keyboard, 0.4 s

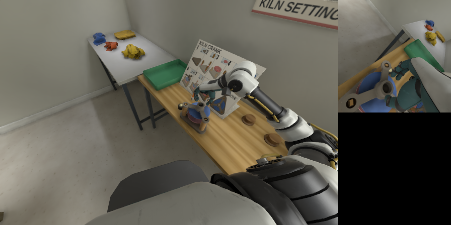R 177 438 414, 0 100 -1, -82 0 57, 44, tips 15 18 124, 24 76 125, 6 77 125, -10 40 65, -21 39 59. Base. Camera 615, 0 79 61, 100 0 0

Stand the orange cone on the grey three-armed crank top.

> f2 w47 e1 x1 thumb 0 -9 2 index 0 4 2 middle 0 3 2 ring 0 0 2 little 0 0 1
